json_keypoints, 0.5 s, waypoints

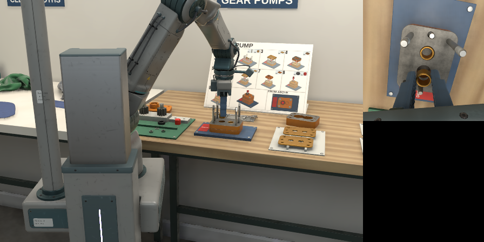R 339 -329 69, 0 0 -100, -100 5 0, 21. Camera -1068 -212 492, 95 2 -31, 2 -100 -1
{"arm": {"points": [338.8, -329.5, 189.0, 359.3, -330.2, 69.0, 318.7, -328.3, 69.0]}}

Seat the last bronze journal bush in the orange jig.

{"arm": {"points": [338.8, -329.0, 180.8, 349.1, -329.4, 60.9, 329.1, -328.5, 60.8]}}
